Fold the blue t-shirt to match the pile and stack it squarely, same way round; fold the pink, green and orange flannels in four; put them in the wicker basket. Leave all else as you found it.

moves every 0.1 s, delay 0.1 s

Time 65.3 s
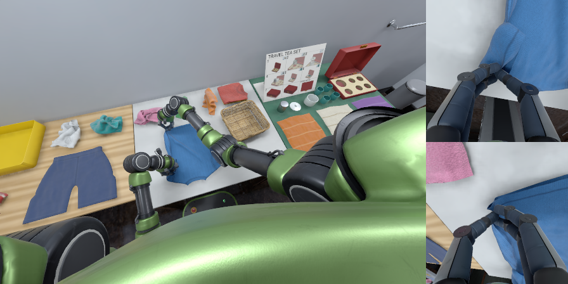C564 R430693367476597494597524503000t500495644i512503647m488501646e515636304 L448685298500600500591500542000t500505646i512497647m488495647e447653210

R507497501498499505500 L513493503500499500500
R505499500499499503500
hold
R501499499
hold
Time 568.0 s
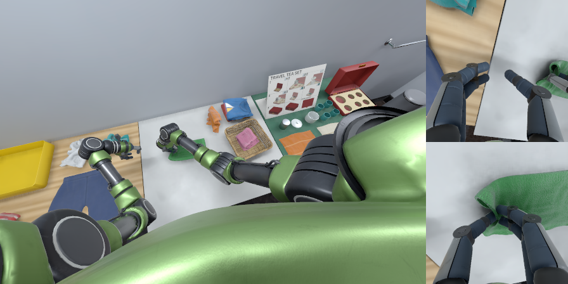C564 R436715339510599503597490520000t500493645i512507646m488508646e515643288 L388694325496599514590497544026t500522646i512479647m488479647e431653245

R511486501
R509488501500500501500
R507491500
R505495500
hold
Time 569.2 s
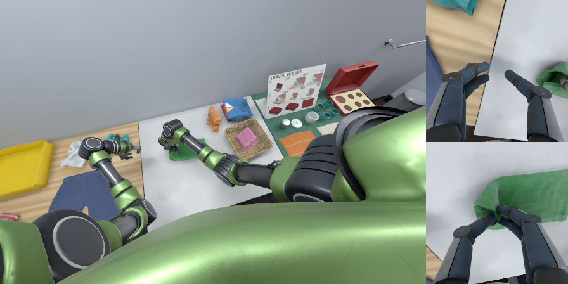C564 R439711340509600502597491521000t500493645i512507646m488508646e518645287 L388694325496599514590497544026t500522646i512479647m488479647e430653245

R491511497
R488513497501500499500
R486514497501500499500
R485514496
R486512496
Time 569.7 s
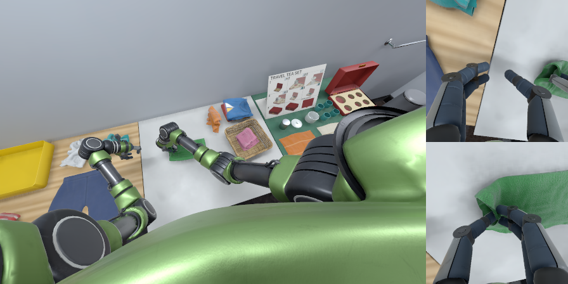C564 R434716339511599502597489521000t500493645i512507646m488508646e512642289 L388694325496599514590497544026t500522646i512479647m488479647e431653245

R488510497500500500500
R491507497
hold
hold
hold
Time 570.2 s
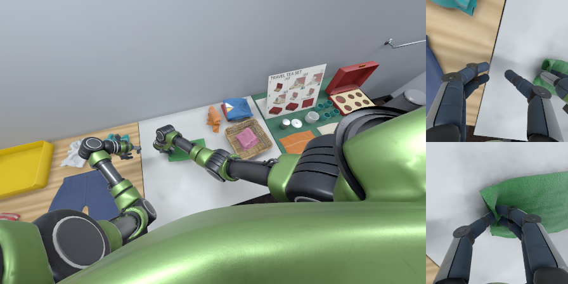C564 R430719338511599502597489521000t500493645i512507646m488508646e508639290 L388694325496599514590497544026t500522646i512479647m488479647e431653245

R501499500
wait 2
R500499499t500524485i500481491m500481491
R499499499t500509493i500495496m500494496
R498499498t500490499i500510500m500509500
R497499498t500484501i500516501m500515501
R496499498t500482501i500517501m500516501
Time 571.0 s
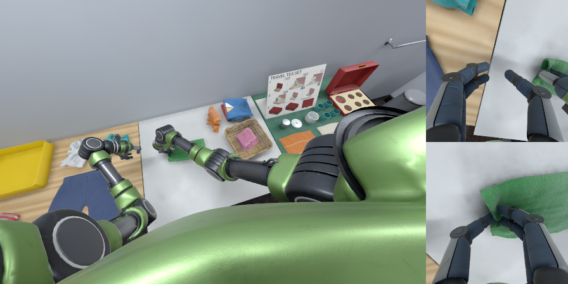C564 R429719338511599502597489521012t500485645i512515646m488515646e508639291 L388694325496599514590497544026t500522646i512479647m488479647e431653245

R496498498t500490501i500510501m500510501
R496498498i500503500m500503500
R496498498
R497498499t500501500
R498498499
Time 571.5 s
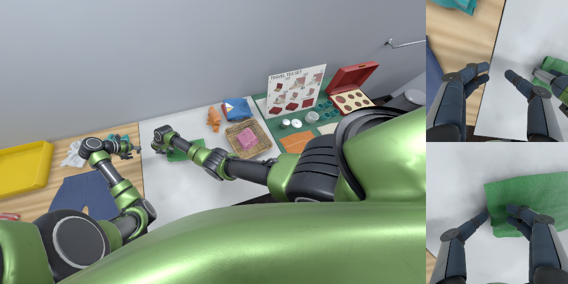C564 R427719337511599502597489521031t500475645i512524647m488524647e506638291 L388694325496599514590497544026t500522646i512479647m488479647e431653245

R499498499
hold
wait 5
R502499500
hold
hold
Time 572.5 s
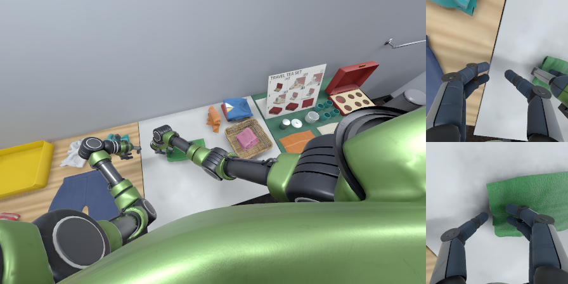C564 R427719337511599502597489521030t500476645i512524647m488524647e506637291 L388694325496599514590497544026t500522646i512479647m488479647e431653245

hold
R502501499
R504504499
R505506499
R505507499500500499500
hold
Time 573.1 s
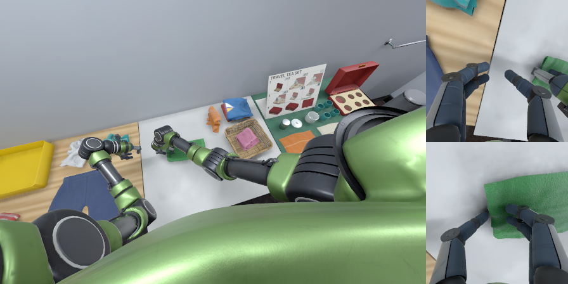C564 R428721337511599502597488521030t500476645i512523647m488523647e506638291 L388694325496599514590497544026t500522646i512479647m488479647e431653245

hold
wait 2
R502501499t500505500i500495500m500495500
R503501499501500499500
R504501499501500498500t500505500m500495500
R504500499501500497500t500505500i500495500m500495500
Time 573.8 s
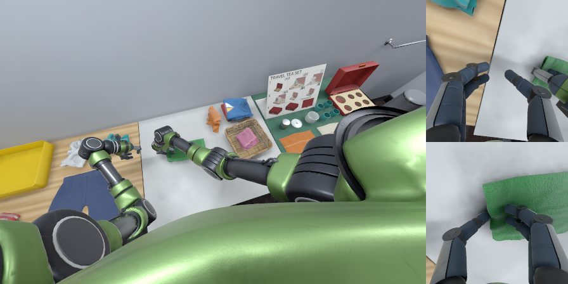C564 R428721337513599503597487520022t500480645i512520646m488520647e505637291 L388694325496599514590497544026t500522646i512479647m488479647e431653245

R503500499501500496500t500505500i500495500m500495500
R503500499501500495500t500505500m500495500
R503501499501500495500t500505500i500495500m500495500
R503500500501500494500t500505500i500495500m500495500
R503501500502500493500t500505500i500495500m500494500
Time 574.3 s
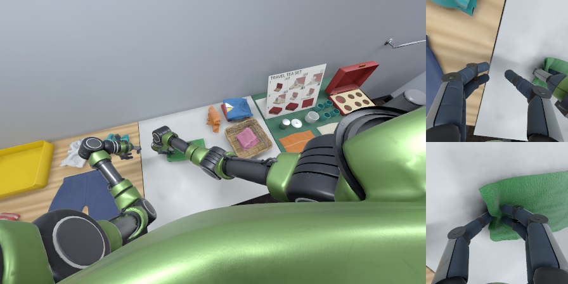C564 R429721337519598504596481520010t500487645i512514647m488515647e503635292 L388694325496599514590497544026t500522646i512479647m488479647e431653245

R502501500502500492500t500505500i500495500m500494500
R502501499501500494500t500505500i500494500m500494500
R502501499501500496500t500503500i500494500m500493499
Rt500501499i500492499m500491498
Rt500503499i500496498m500495498
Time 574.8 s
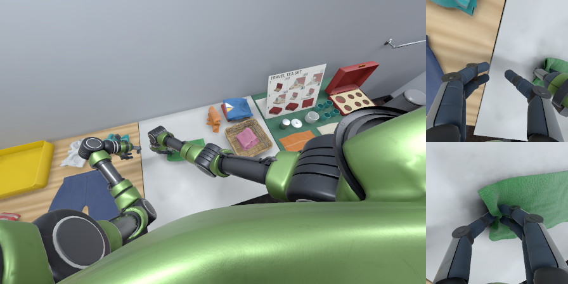C564 R429721338527596506594472520004t500490647i512511648m488511648e499632293 L388694325496599514590497544026t500522646i512479647m488479647e431653245

Rt500513494i500489495m500488495
Rt500524488i500481491m500481491
Rt500530482i500475487m500475487
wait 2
Ri500476488
R502499500
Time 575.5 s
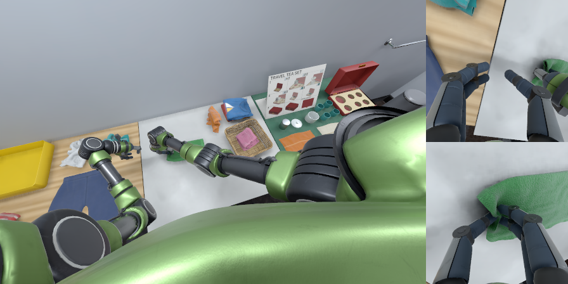C564 R430721338528596506594472520000t500492645i512510647m488509647e498632293 L388694325496599514590497544026t500522646i512479647m488479647e431653245

R504497500499500501500
R506494500499500502500
R508490501499500503500
R509487501500500503500
R511485501500500503500
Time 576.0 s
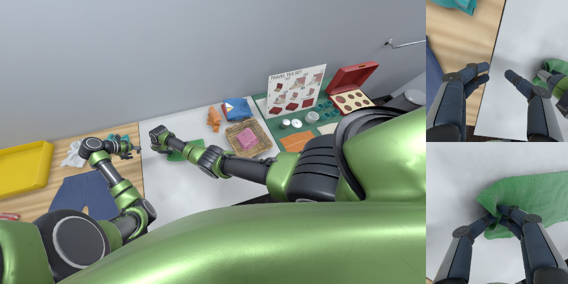C564 R432718338525597505594474520000t500492646i512509647m488508647e503635292 L388694325496599514590497544026t500522646i512479647m488479647e431653245

R512485501499500503500
R512484502499500504500
R512485502
R512486502500500503500
R511488501
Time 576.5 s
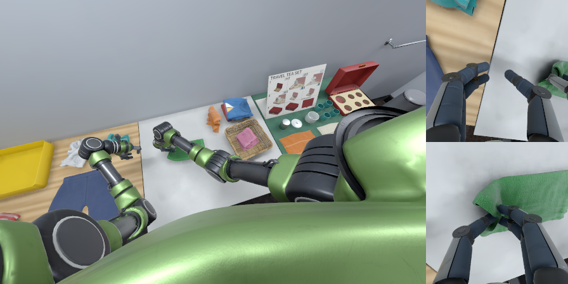C564 R436712339521598505596479520000t500492646i512509647m488507647e510641289 L388694325496599514590497544026t500522646i512479647m488479647e431653245

R510490500499500502500
R507493500
R505496500
hold
hold
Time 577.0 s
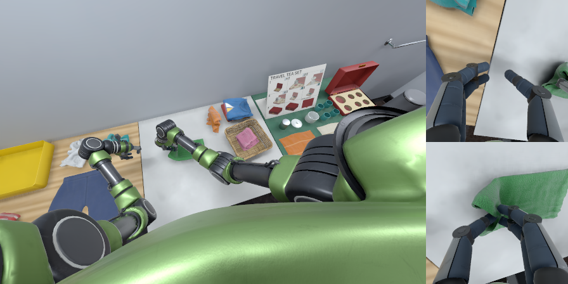C564 R438710339519598504596481521000t500492646i512509647m488507647e513642288 L388694325496599514590497544026t500522646i512479647m488479647e431653245

hold
R503495500
R507491500
R512487501500500501500
R516484502
R519483503500500501500
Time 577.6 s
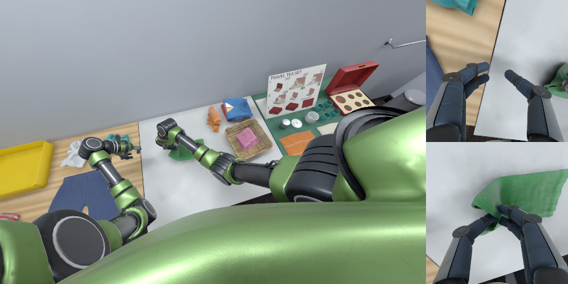C564 R441706340518598504596481521000t500492646i512509647m488507647e516644287 L388694325496599514590497544026t500522646i512479647m488479647e431653245

R522483503500500501500
R524485502
R526488502m500478488
R527491502
R528492502
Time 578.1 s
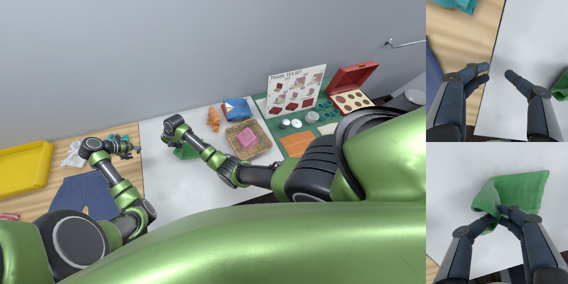C564 R451701341517598504596482521000t500492646i512509647m488507647e522647284 L388694325496599514590497544026t500522646i512479647m488479647e431653245

R529494502
R530494502
R530497502
R528499503
R527504503500500499500
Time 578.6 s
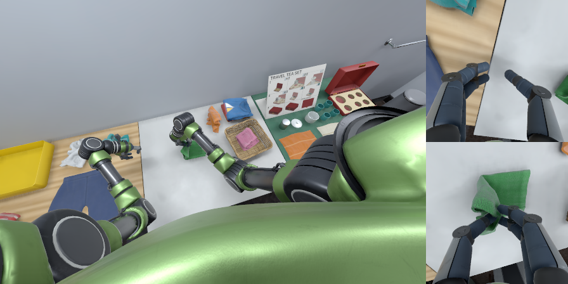C564 R462699342517598504596482521000t500492646i512509647m488507647e529650281 L388694325496599514590497544026t500522646i512479647m488479647e430653245

R525509504500500498500
R525514504
R524517505501500498500
R523518505501500498500
R523518504501500498500
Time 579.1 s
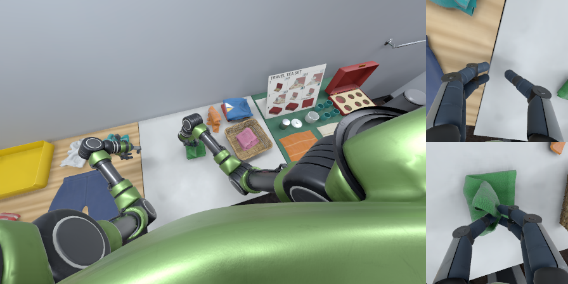C564 R472705344520598504596480520000t500492646i512509647m488507647e534652279 L388694325496599514590497544026t500522646i512479647m488479647e430653245

R522517504501500498500
R522518504500500498500
R521518504500500498500
R519517503500500498500
R516514502501500498500
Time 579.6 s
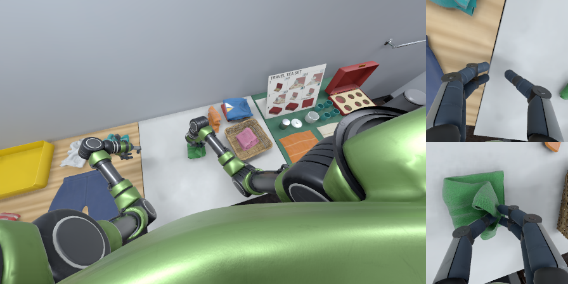C564 R481712346523597504595477520000t500492646i512509647m488507647e537652277 L388694325496599514590497544026t500522646i512479647m488479647e430653245

R512511501
hold
hold
R502500500
hold
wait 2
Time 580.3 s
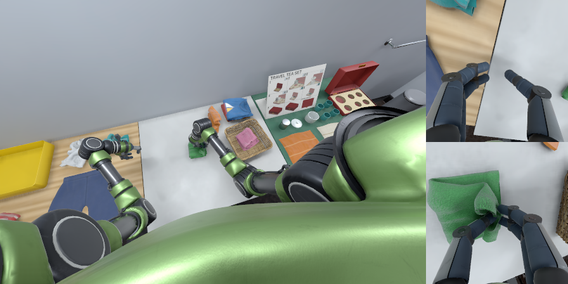C564 R484715347524597505595476520000t500492645i512509647m488507647e538653277 L388694325496599514590497544026t500522646i512479647m488479647e430653245

R501500499499500503500
R501499500499501506500
R501499500498501510500
R501499500498501513500
R502500500497501516500
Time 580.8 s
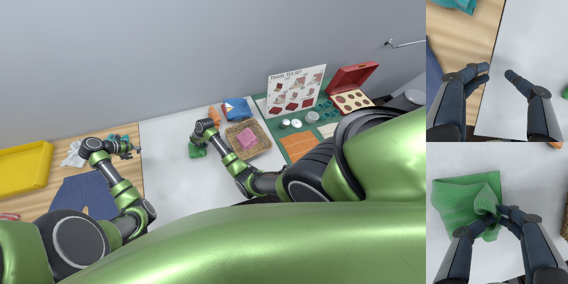C564 R484715347515599503597485520000t500492646i512509647m488507647e540653276 L388694325496599514590497544026t500522646i512479647m488479647e430653245

R502500500496501518500
R503500500496501518500
R502499500496501519500
R502500500497501519500
R502500500497501519500
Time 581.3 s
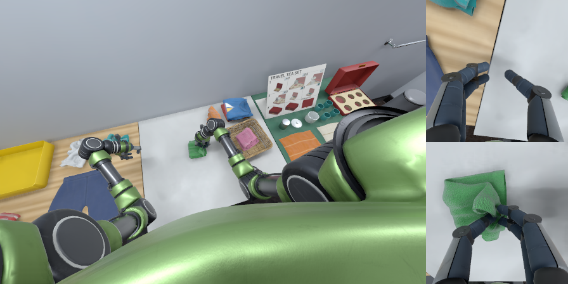C564 R484715347488599498598512518000t500492646i512509647m488507646e544654273 L388694325496599514590497544026t500522646i512479647m488479647e430653245

R503501500497501519500
R502501500496500518500
R502501500497500518500
R501501500497500517500
R502501500498501514500
